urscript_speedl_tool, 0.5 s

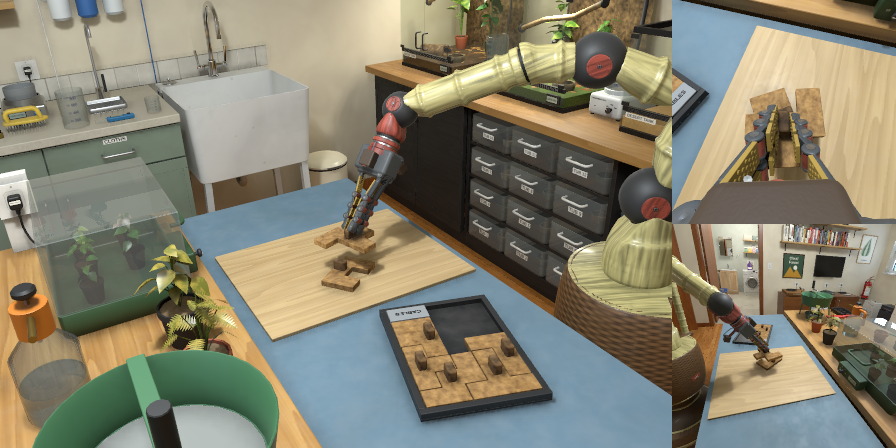R -2 620 1246, -44 80 -41, -71 -3 71, 15. Base. Camera 1524, -3 44 90, 100 6 0

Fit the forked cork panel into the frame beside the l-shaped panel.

speedl(in_tool([0.038, -0.266, 0.026, 0.43, 0.01, -0.60]), a=5)
rq_move(241)
set_base([0.000, 0.000, 0.000])
